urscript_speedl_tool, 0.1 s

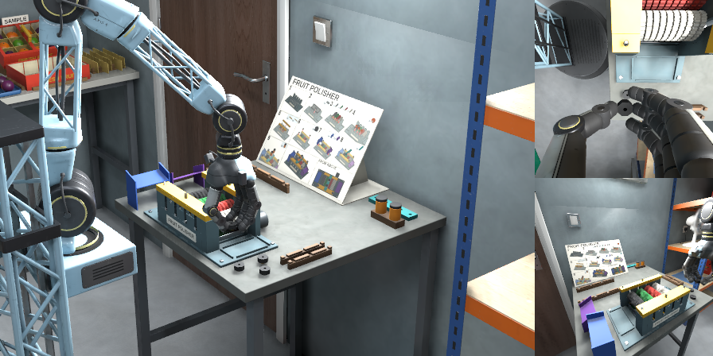R -93 970 1961, 0 100 0, 83 0 56, 21, tips 0 -21 175, 30 15 176, 0 23 179, -30 15 176. Base. Camera 1104, 0 40 92, 100 0 0

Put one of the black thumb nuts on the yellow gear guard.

speedl(in_tool([0.085, 0.012, -0.052, 0.01, 0.02, -1.39]), a=5)
rq_move(244)
set_thumb([0.000, 0.000, 0.000])
set_index([0.000, 0.000, 0.000])
set_middle([0.000, 0.000, 0.000])
set_ring([0.000, 0.000, 0.000])
set_base([0.000, 0.000, 0.00])
